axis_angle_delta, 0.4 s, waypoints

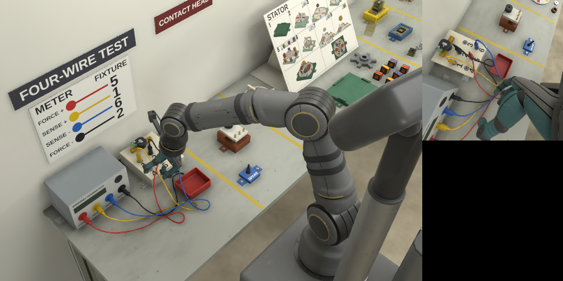R 493 168 147, 35 64 -69, -21 -66 -72, 36, tips 13 6 96, 13 75 98, 5 36 62. Base. Camera -186 640 1130, 49 -49 -72, -71 -70 -1

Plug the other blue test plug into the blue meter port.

position: -5.8 -8.6 5.8; rotation: -0.28 0.80 0.53 0.4; gripper: 4.6; thumb: 0.0 -0.7 0.5; index: 0.0 0.5 0.4; middle: 0.0 0.0 -0.1
base: 0.0 0.0 0.0
